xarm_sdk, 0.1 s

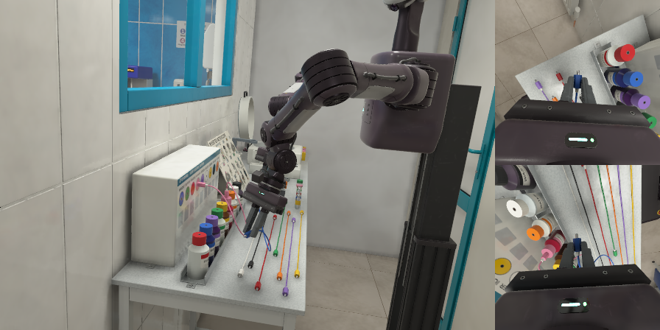R 440 -109 189, 20 5 -98, -94 30 -18, 14. L 434 268 154, 29 25 -92, 85 -52 13, 14. Base. Camera 330 1217 555, 13 -97 -22, -99 -15 8
right.set_servo_cartesian([440.3, -109.1, 188.5, -169.9, 5.9, -106.6])
right.set_gripper_position(108)
left.set_servo_cartesian([434.3, 267.9, 154.3, 172.1, -21.0, 61.3])
left.set_gripper_position(109)
base.move(0.0, 0.0, 0.0)

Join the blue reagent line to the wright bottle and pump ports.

right.set_servo_cartesian([449.2, -66.0, 215.6, -168.8, 14.6, -110.4])
right.set_gripper_position(0)
left.set_servo_cartesian([440.7, 266.7, 185.5, 169.8, -20.7, 54.1])
left.set_gripper_position(0)
base.move(-0.2, 0.0, 0.0)
